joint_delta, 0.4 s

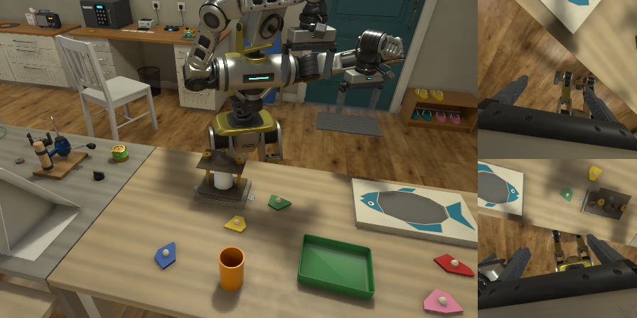R joints 148 -8 -123 52 -23 102 -130, 401 45 370, 0 0 -100, 0 -100 0, 110. L joints 127 65 -97 117 -64 106 -124, 338 271 225, 0 0 -100, 2 -100 0, 110. Torso joints 357. Base. Camera 1140 -308 659, -79 18 -58, 22 98 1

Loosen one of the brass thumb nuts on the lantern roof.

R502502500503500499501500 L501500501502501500502500 B559493366
